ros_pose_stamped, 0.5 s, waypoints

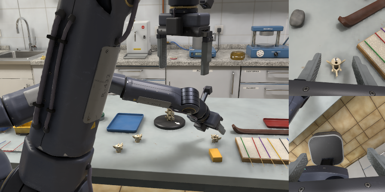R 443 -184 365, 0 0 -100, 0 -100 0, 110. L 768 -108 59, 73 -5 -68, -7 -100 0, 57. Camera -86 -553 506, 69 65 -32, 68 -74 -3
right_pose: {position: {x: 0.4433, y: -0.1844, z: 0.3647}, orientation: {x: -1.000, y: 0.000, z: 0.001, w: 0.000}}
right_gripper: {position: 0.1100}
left_pose: {position: {x: 0.7682, y: -0.1076, z: 0.0587}, orientation: {x: 0.917, y: -0.033, z: 0.397, w: 0.013}}
left_gripper: {position: 0.0569}

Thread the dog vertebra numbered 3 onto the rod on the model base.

right_pose: {position: {x: 0.4433, y: -0.1843, z: 0.3647}, orientation: {x: -1.000, y: 0.000, z: 0.001, w: 0.000}}
left_pose: {position: {x: 0.7806, y: -0.1065, z: 0.0242}, orientation: {x: 0.917, y: -0.033, z: 0.397, w: 0.013}}
left_gripper: {position: 0.0169}
